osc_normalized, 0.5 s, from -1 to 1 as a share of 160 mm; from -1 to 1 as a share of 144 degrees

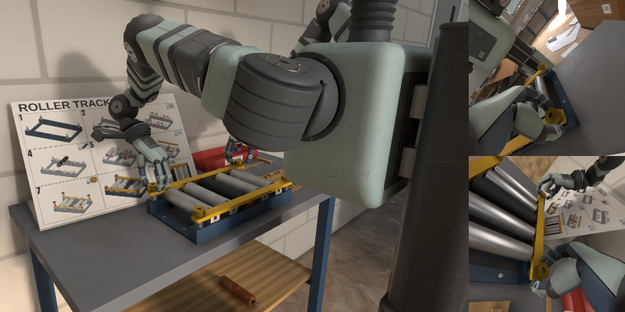R 473 -157 73, -1 0 -100, 54 84 0, 36, tips 13 15 104, 20 64 105, 5 64 105, -9 34 55. L 476 145 74, -1 0 -100, 97 26 -1, 37, tips 13 -14 104, 20 -63 105, 6 -64 105, -8 -34 55. Base. Camera -173 524 375, 67 -68 -29, -71 -71 2

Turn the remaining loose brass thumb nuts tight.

[0.001, 0.002, 0.000, 0.000, 0.000, 0.000, 0.09, 0.000, 0.000, 0.000, 0.000, 0.000, 0.000, 0.000, 0.000, 0.000, 0.000, 0.000, 0.000, 0.007, -0.017, -0.002, 0.001, 0.001, -0.019, 0.81, 0.000, -0.058, 0.000, 0.000, 0.066, 0.000, -0.004, 0.060, 0.001, 0.000, 0.000, 0.000, 0.000, 0.000, 0.000]
